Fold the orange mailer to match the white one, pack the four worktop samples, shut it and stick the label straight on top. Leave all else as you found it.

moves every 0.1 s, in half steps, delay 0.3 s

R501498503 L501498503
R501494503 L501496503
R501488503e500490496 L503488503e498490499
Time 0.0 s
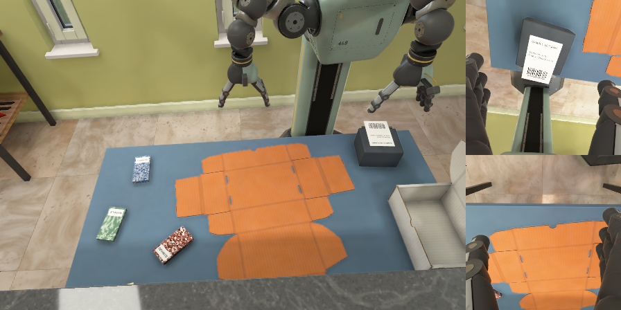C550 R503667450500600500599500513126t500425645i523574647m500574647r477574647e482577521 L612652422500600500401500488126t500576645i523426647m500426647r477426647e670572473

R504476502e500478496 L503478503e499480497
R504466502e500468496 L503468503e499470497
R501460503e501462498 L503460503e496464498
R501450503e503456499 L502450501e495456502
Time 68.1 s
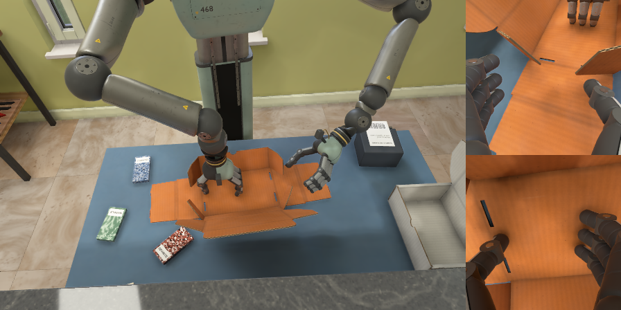C550 R484706391502600500599498511082t500449645i523549647m500549647r477545646e417601397 L545695393426547453458522588097t500558645i523443646m500443646r477444647e628613481

Rr500494501 L498502504t500498500i500503500m500503500r500502500
Rt500521499 L501502512t500494500i500506500m500506500r500505500
Ri500496501 L507502518499502497500t500491500i500509500m500510500r500509500
Rm500494501r500495501 L515498515492512492500t500489500i500511500m500511500r500511500
L522496510483524484500i500505500m500505500r500505500
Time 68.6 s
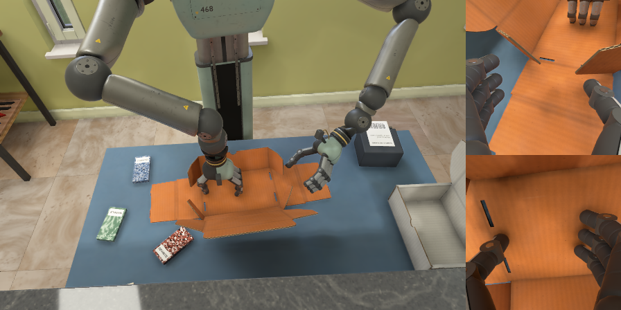C550 R484706391502600500599498511082t500449645i523549646m500548646r477546646e417601397 L545695394426547453458522588094t500557645i523445646m500446646r477445647e628613482

Rt500521499r500496501 L526492505474540475500t500494500i500505500m500505500r500505500
Ri500495500 L526492505466554472500t500503500i500502500m500502500r500502500
L527492503462560472500t500505500i500501500m500501500r500501500e500474465
Rr500497501 L525492502460562476500t500502500i500502500m500501500r500502500e496476459
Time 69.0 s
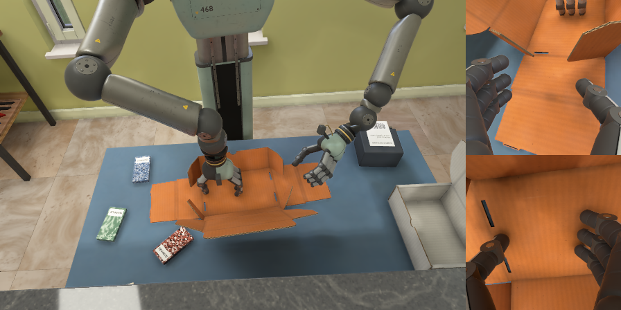C550 R484706391502600500599498511081t500450645i523549647m500548647r477546646e417601397 L549695398424551460477537590075t500547645i523453646m500454646r477454647e629609482

L526494500459562480500t500496500i500502500m500501500e493480456
L525496502458564486500t500493500i500503500m500503500r500503500e489482449
Rr500498501 L527498503458564490500t500499500i500501500m500501500r500501500
L526500500459564495500t500498500
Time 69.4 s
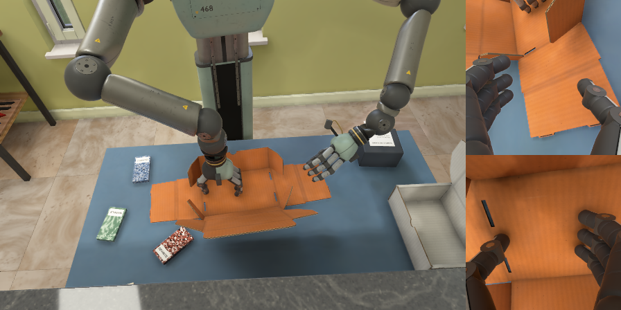C550 R484706391502600500599498511081t500450645i523547646m500548647r477546646e417601397 L555693399420556480525563574076t500550645i523456646m500456646r477456647e629604474

L526504500458564501500t500495500i500503500m500503500r500503500
Rr500499502 L524508500458562506500t500501500i500501500m500499500r500499500
Rt500520500i500498501 L524512500457562509500t500499500i500499500m500499500r500499500
L520512500460556511500i500499500m500499500r500499500
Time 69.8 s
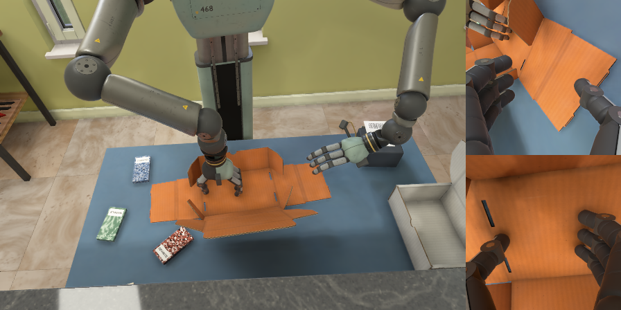C550 R484706391502600499599498511081t500450645i523547646m500548647r477546646e416601397 L561693400417556501553579531071t500546645i523457646m500458646r477457647e625601461

Rr500499501 L512506499477532507500
Ri500499500r500499501 L503502499
R503522503t500518500r500499501
hold
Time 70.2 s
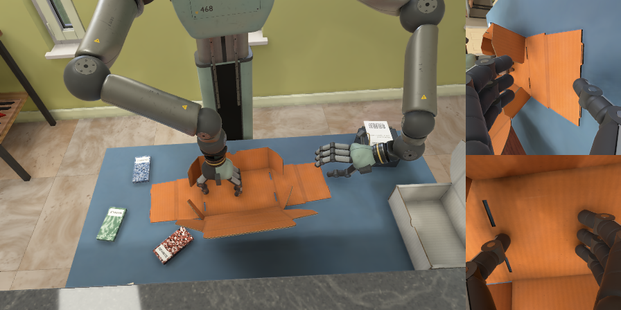C550 R483706391502600499599498511079t500451645i523547647m500547647r477547647e416601397 L565695400417553518552585489070t500545645i523457646m500457646r477457647e617599448

Rm500496500
Rt500517499i500499500 L498504499
Rr500500501 L498506499
L500508500
Rt500516499i500499500m500497500 L500506500
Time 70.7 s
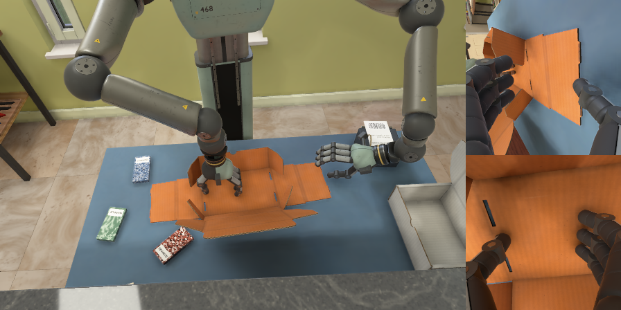C550 R483706391502600499599498511078t500451645i523547647m500547647r477547647e416601397 L566695400417553518552585489070t500545645i523457646m500457646r477457647e617600448

Ri500499500 L500506500
Rt500515499i500499500 L498506499
Ri500501500m500498500r500501500 L498508499
L498506499
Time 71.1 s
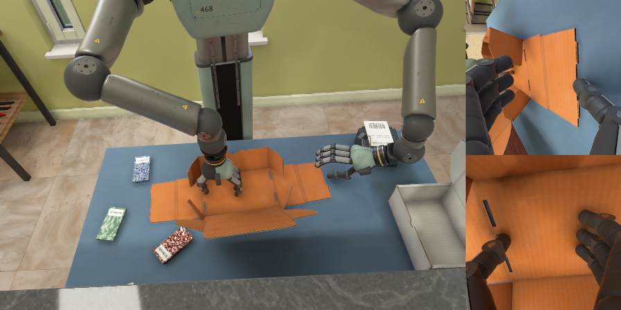C550 R483706391502600499599498511078t500451645i523547647m500547647r477547647e416601397 L566696400417553518552585489070t500545645i523457646m500457646r477457647e616600447

Rt500514500 L500500500
Rm500499501
hold
Rt500513500
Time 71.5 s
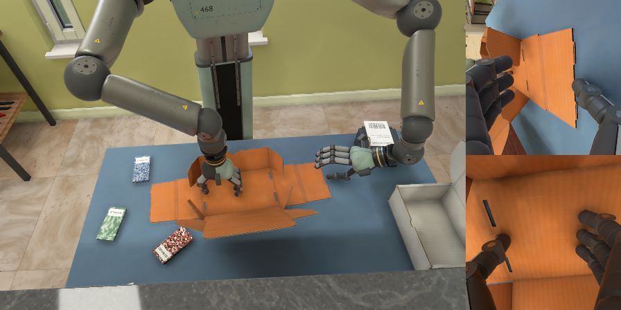C550 R483706391502600500599499511078t500452645i523548646m500547646r477548646e417601397 L566697400417553518552585489069t500544645i523457646m500457646r477457647e616601447

Rr500501501
Rt500512500
hold
Rm500500501 L496500498
Rt500511500 L494500499
L492500499
Rm500501500r500502501 L492500499
Ri500502501 L492500499
Rt500510501 L492500499
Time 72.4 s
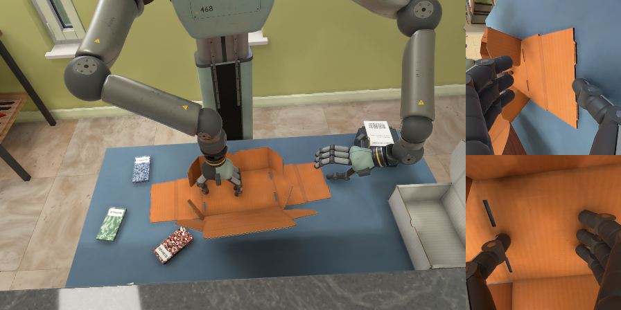C550 R483706391502600500599498511078t500451645i523547646m500547646r477547646e417601397 L565697400417553518552585489069t500544645i523457646m500457646r477457647e616601447

Rm500502501 L492500499
L492500499
Rt500509500i500502500 L489500500
Ri500503500r500503501 L498500499500500500500
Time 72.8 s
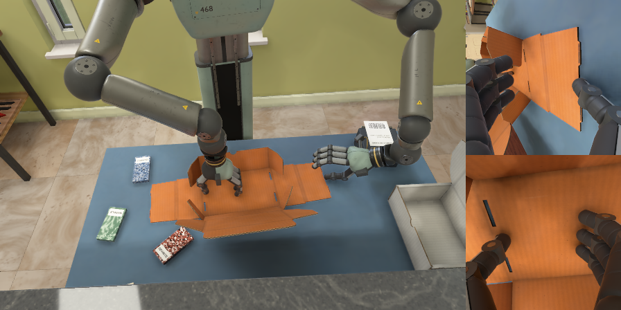C550 R483706391502600500599498511078t500451645i523547647m500547646r477547647e417601397 L563697400417553518552585489069t500544645i523457646m500457646r477457647e616601447

Rt500509500
Rm500503500
Rt500508500
Rr500504500
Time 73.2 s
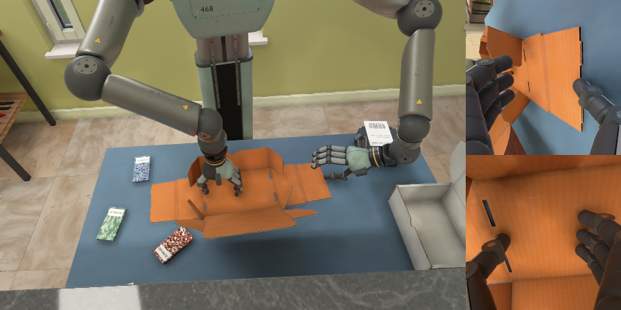C550 R483706391502600500599498511079t500451645i523548647m500547647r477547647e416601397 L563697400417554518553584489070t500544645i523457646m500457646r477457647e616601447

Rm500503500
Rt500507500
L496500500
Rm500504500 L489500500
Rt500506500 L487496499
Rr500505501 L487490499
L490484498t500498500
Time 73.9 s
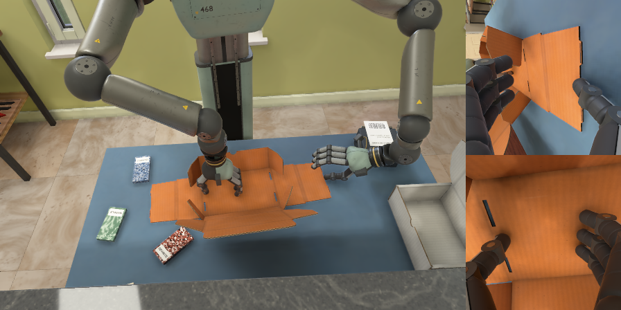C550 R483706391502600500599498511079t500451645i523548647m500547646r477547646e417601397 L563697400418554518553584489070t500545645i523457646m500457646r477457647e616601447

L488478497
Rt500506501m500504501r500506501 L486474496t500495500
L482468496t500494500
L476466494498502504500t500492500
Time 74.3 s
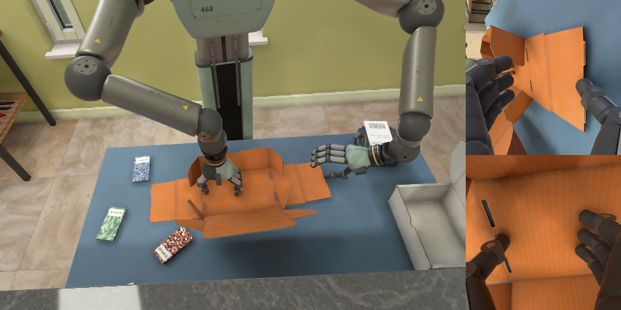C550 R484706391502600500599498511081t500450645i523548647m500549646r477547646e416601397 L562694400418554518553584490074t500549645i523457646m500457646r477457647e617599448

Rm500502500r500507501 L472466494t500491500
L466466494t500490500
R500524504r500508500 L459468493t500490500
Rm500502500r500509500 L463478495t500490500
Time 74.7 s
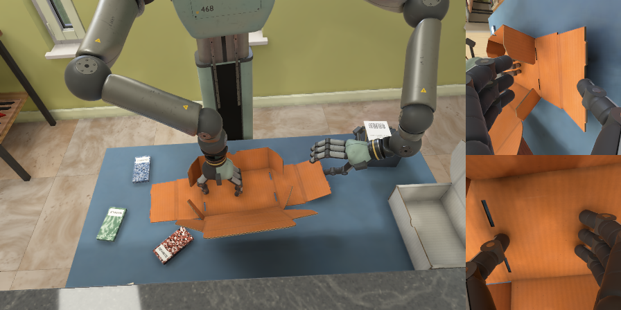C550 R484706391502600499599498511082t500450645i523548647m500549647r477546647e416601397 L560687400418555518554584490074t500549644i523457646m500457646r477457647e620596450

L476494496t500493501
Rm500501500r500509500
Rt500505500 Lt500499501
Rr500509500 Lt500502501
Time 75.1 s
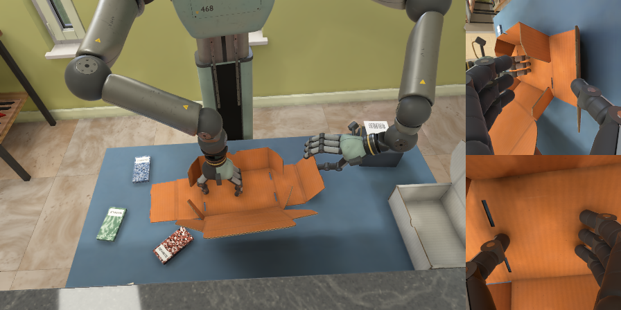C550 R484706391502600499599499511082t500451645i523549647m500550647r477547646e417601397 L555683398418554518553584489064t500539644i523457646m500457646r477457647e620594451

Rm500500501 L499502502t500498501i500502500m500502500r500502500
Rr500510500 L515498505t500500501i500505500m500505500r500505500
Rm500499500 L533500506
Rt500505501i500501500 L543524506i500505500m500505500r500505500
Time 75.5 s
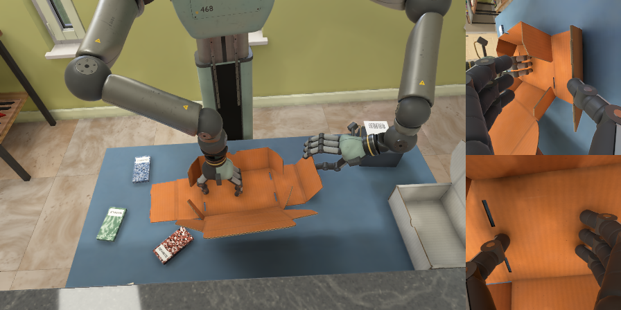C550 R484706391502600499599498511082t500450645i523549647m500549646r477547646e417601397 L555683398418554518553584489063t500538645i523457646m500457646r477457647e620594451

R498522504i500501500r500502500 L543552506i500505500m500505500r500505500
Rr500499501 L533566504i500505500m500505500r500505500
Rt500506501m500499501r500498501 L521566503i500505500m500505500r500505500
Rt500505501i500499501r500502501 L508550501i500505500m500505500r500505500
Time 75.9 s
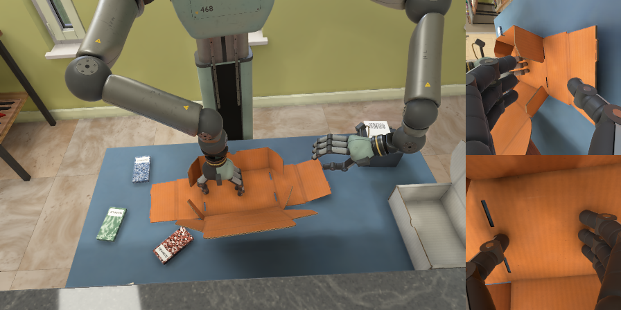C550 R484706391501600500599499512082t500449645i523548646m500549646r477555646e417601397 L564688400417553518552585489057t500538645i523463646m500463646r477463647e619596450

Rt500507500i500497500m500497500r500498500 L496532498i500505500m500505500r500505500
R497524503t500509500i500496500m500496500r500496500 L486518496i500505500m500505500r500505500
L480510496i500505500m500505500r500505500
L469508495t500503500i500505500m500505500r500506500
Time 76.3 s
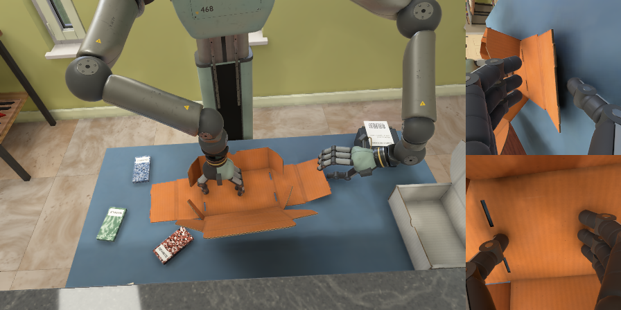C550 R484706391502600500599498512082t500449645i523547646m500548646r477554647e417601397 L566699400417553518552585489051t500537645i523469647m500469647r477468647e615603446

Rt500509501 L459504495500502500500i500505500m500505500r500505500
Rt500508501i500498501m500498501r500498501 L454498495i500505500m500505500r500505500
Rt500507501 L453494492i500505500m500505500r500505500
Rt500506501i500499501r500499501 L459494495500500496500i500505500m500505500r500505500
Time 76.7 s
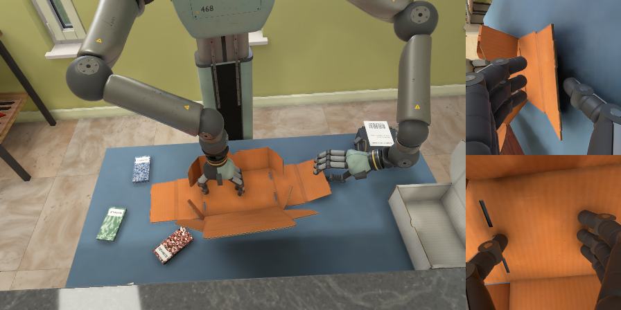C550 R484706391502600500599498512082t500448645i523547646m500547646r477554646e417601397 L561700399417553518552585488041t500533644i523474647m500474647r477475647e614604446

L463494495498498490500i500505500m500505500r500505500
Rm500499500 L465482495495492472500i500505500m500505500r500506500e524468519
Rt500506500 L466466498492486453500i500505500m500505500r500506500e536446531
L467454496493478451500i500505500m500505500r500506500e533448530
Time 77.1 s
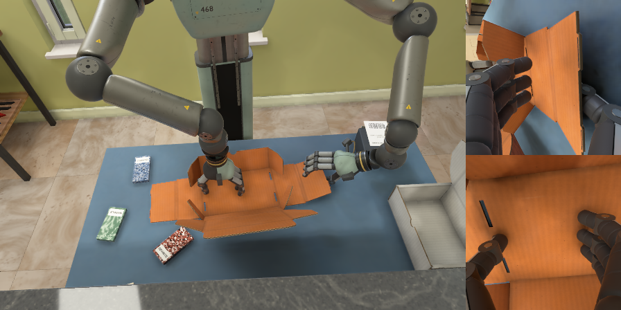C550 R484706391502600500599498512082t500448645i523547646m500547646r477554647e417601397 L552699398419556518555583488040t500537645i523480647m500480647r477480647e614604446

L467452494494474458500i500505500m500505500r500506500
L464454493498474460500i500505500m500505500r500506500
L458458492501474459500i500505500m500505500r500506500
Rt500505501 L449464491502476460500i500505500m500505500r500506500
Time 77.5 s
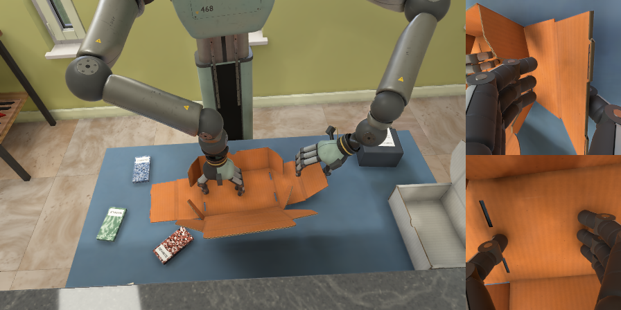C550 R484706391502600500599498512082t500448644i523547646m500547646r477554647e417601397 L546691397441580504580559495036t500539645i523486647m500486647r477487647e621594451

L449470491502482461500t500499500i500505500m500505500r500506500
L445474491503490464500i500505500m500505500
L442480492506496467500i500501500m500501500r500501500
L445488491504500471500t500493499i500502499m500502499r500502498e408474420
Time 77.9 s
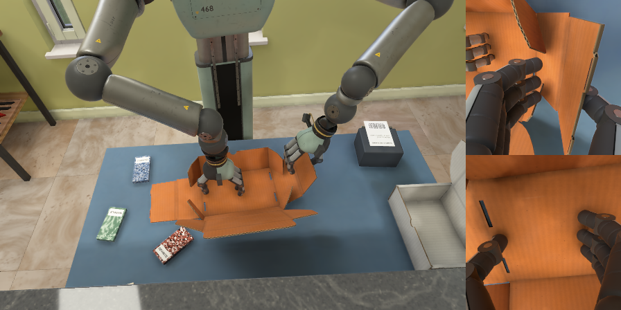C550 R484706391502600500599498512082t500448644i523547646m500547646r477554647e417601397 L537683395467594496594533511031t500540645i523491647m500491647r477493647e614588441

L453496492504500476500t500485497i500504497m500504497r500506496
L465500495504500480500t500478495i500508496m500508496r500509495
L476502496502500486500t500480495i500508496m500508496r500508496
L488506497501500492500t500483495i500509497m500509497r500509497
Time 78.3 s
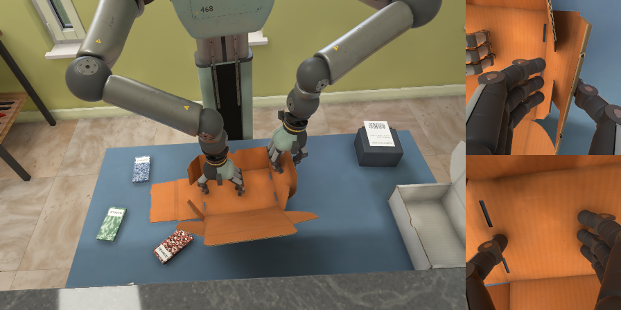C550 R484706391502600500599498512082t500448644i523547646m500547646r477554647e417601397 L526680394488599498598512513024t500536645i523494646m500494646r477497645e596583426

L496508498t500488497i500508499m500508499r500507499
Lt500490498i500507499m500507499r500508498
Lt500490498i500507499m500507499r500508497
L498506499t500489497m500507497r500508496
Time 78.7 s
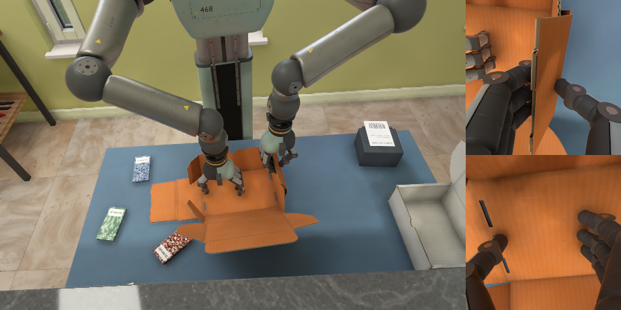C550 R484706391502600500599498512082t500448644i523547646m500547646r477554647e417601397 L523681393495600499599505513000t500520641i523503643m500503643r477504643e589582421

Lt500488496i500507497m500507497r500508496
Lt500487496
hold
L498510499
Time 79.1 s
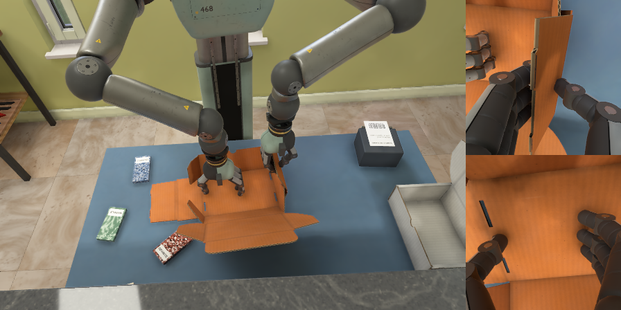C550 R484706391502600500599498512082t500448644i523547646m500547646r477554647e417601397 L523681393495600499599505513000t500521642i523504644m500504644r477505644e589582421

hold
hold
hold
L498510499
L498512499
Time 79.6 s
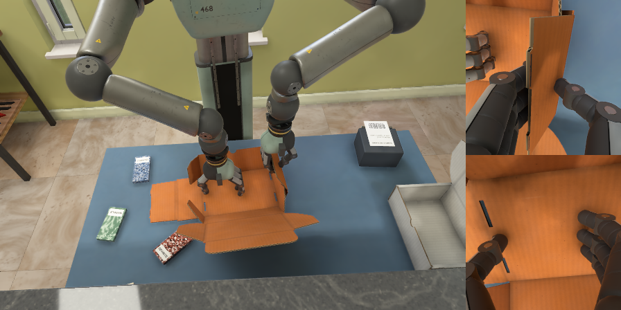C550 R484706391502600500599498512082t500448644i523547646m500547646r477554647e417601397 L523681393496600499599504513000t500521642i523504644m500504644r477504644e589582421

hold
L498512499
Lt500488497i500508496m500508496r500509495
hold
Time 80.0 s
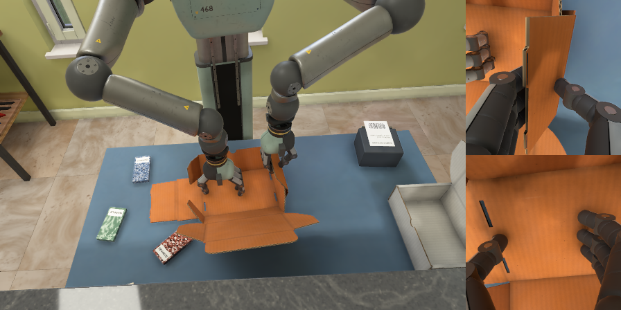C550 R484706391502600500599498512082t500448644i523547646m500547646r477554647e417601397 L523681393496600499599504513000t500521642i523504644m500504644r477504645e588582421

hold
L492512499
L476512496
L469510495
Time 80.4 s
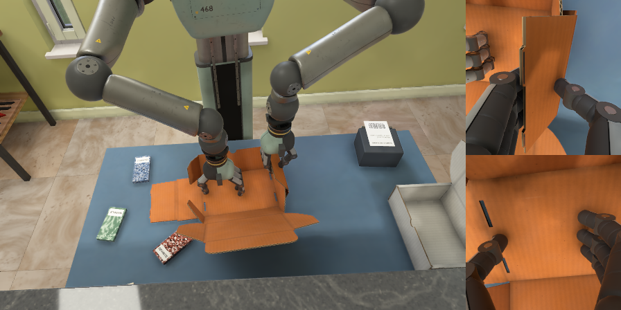C550 R484706391502600500599498512082t500448644i523547646m500547646r477554647e417601397 L523681393496600499599504513000t500521642i523504645m500504645r477504645e588583421

L479512497
hold
hold
Lt500489498i500509495m500509495r500510494
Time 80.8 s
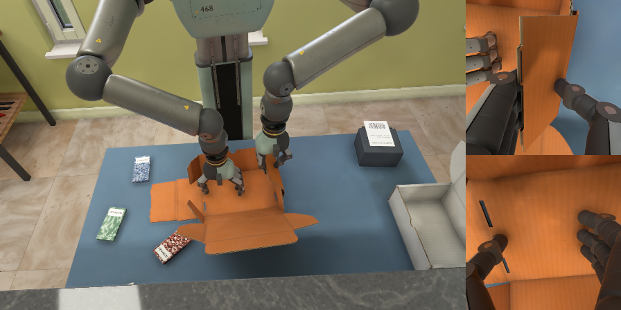C550 R484706391502600500599498512082t500448644i523547646m500547646r477554647e417601397 L519681393496600499599504513000t500521642i523504645m500504645r477504645e585583419

R500500500
R497498501
R497496503t500506500i500498500r500498500 Lt500487496i500507496m500507496r500507496
R498488504t500506500i500498500m500498501r500498500 L502512501
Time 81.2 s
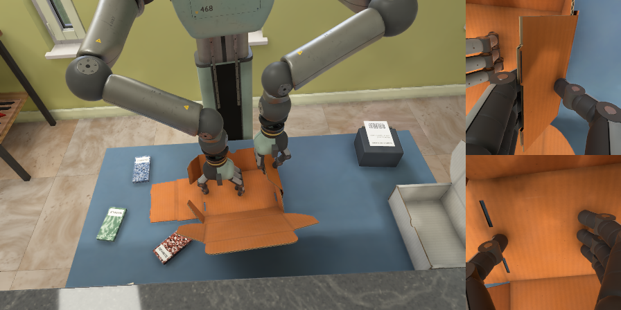C550 R484706391502600500599498512081t500449645i523547647m500547646r477554647e417601397 L519681393496600499599504513000t500521642i523504645m500504645r477504645e584583419

R501466503t500503500i500501500m500500501r500500501
R502434501t500492503i500510502m500509502r500508501
R502410501t500480502i500524501m500523501r500513501e493436490
R499406502t500476500i500526499m500526499r500515500e500418489 L499510502
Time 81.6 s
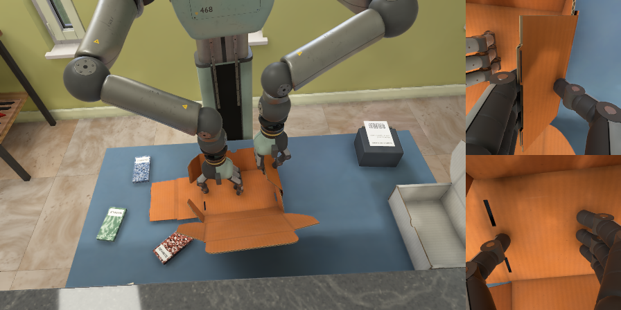C550 R483703391502600500599498512077t500451645i523545647m500546647r477553647e416599396 L519681393496600499599504513000t500520641i523504645m500503645r477503645e585583419

R482422496503506499500t500475496i500518498e482426496
R454454486506514492500t500482495r500509498e437460514 L498510505
R432480477511528479500t500486495r500505499 L498508505
R421488470522550464500t500489495i500501500r500504499 L498506505
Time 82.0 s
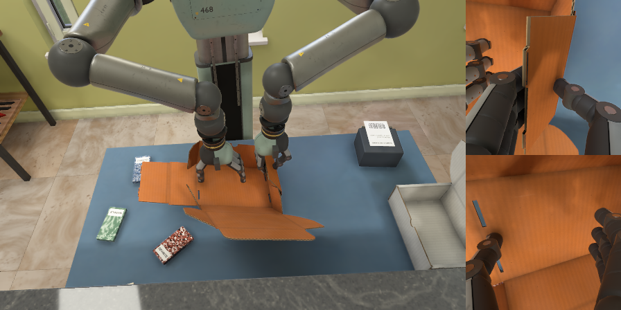C550 R483685391503600501599497511121t500433647i523571647m500571647r477569648e413584395 L519682392496600499599504513000t500520642i523504644m500504644r477504645e585583419

R419492466533566455500t500495498 L498510510t500486495i500504498m500506498
R419492466540570454500t500501500 L499508508
R423494473545564457500t500505502 L501506503
R424494473551560459500t500505503 L504508502
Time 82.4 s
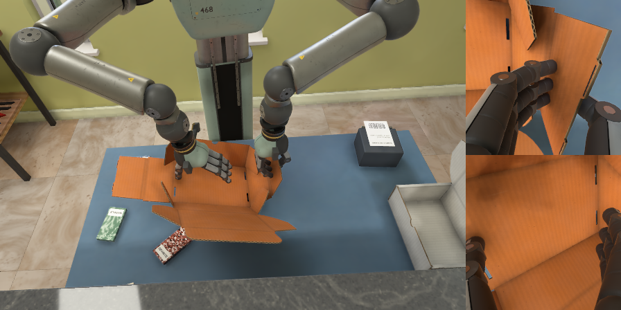C550 R468681385528595513595475479126t500419642i523574647m500574646r477574646e385587407 L519684392495600499599505513000t500521643i523505644m500505644r477504644e585584419

R430500471557554460500t500504502 L504510502
R436516467563548462500
R451536468566542464500e537550475 L499508502t500485494m500505497r500505498
R476554470567536466500e570562454 L499510502
